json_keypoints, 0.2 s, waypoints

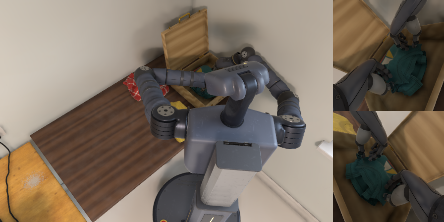R 610 -48 57, 2 4 -100, 25 97 4, 12, tips 15 33 124, 21 60 125, 4 60 125, -13 61 122, -28 63 109. L 510 49 58, 5 1 -100, -96 -28 -5, 11, tips 15 -34 124, 21 -60 126, 4 -60 125, -12 -61 122, -28 -63 109. Base. Camera -498 211 1266, 57 1 -82, 7 -100 4
{"right": {"points": [608.0, -52.6, 176.4, 606.0, -63.6, 55.9, 614.0, -33.0, 57.1], "thumb": [14.7, 33.5, 124.2], "index": [21.3, 60.2, 125.3], "middle": [3.9, 60.2, 125.2], "ring": [-12.5, 61.0, 121.8], "little": [-27.5, 62.7, 109.0]}, "left": {"points": [503.9, 46.8, 177.6, 495.2, 44.3, 56.9, 524.8, 52.9, 58.5], "thumb": [15.0, -34.3, 124.1], "index": [20.9, -60.1, 125.5], "middle": [4.1, -60.2, 124.9], "ring": [-12.5, -60.6, 121.8], "little": [-27.5, -62.8, 109.2]}, "base": [0.0, 0.0, 0.000]}

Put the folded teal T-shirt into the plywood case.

{"right": {"points": [608.3, -53.0, 173.5, 606.4, -64.2, 53.0, 614.5, -33.3, 54.2], "thumb": [14.8, 33.2, 124.2], "index": [21.4, 60.4, 125.3], "middle": [4.0, 60.4, 125.0], "ring": [-12.5, 60.9, 121.8], "little": [-27.5, 63.0, 109.0]}, "left": {"points": [504.0, 46.6, 174.4, 495.1, 43.9, 53.7, 525.3, 52.6, 55.4], "thumb": [15.0, -33.6, 124.2], "index": [20.9, -60.3, 125.2], "middle": [4.1, -60.6, 124.8], "ring": [-12.5, -60.9, 121.5], "little": [-27.2, -63.2, 109.2]}, "base": [0.2, 0.0, 0.000]}
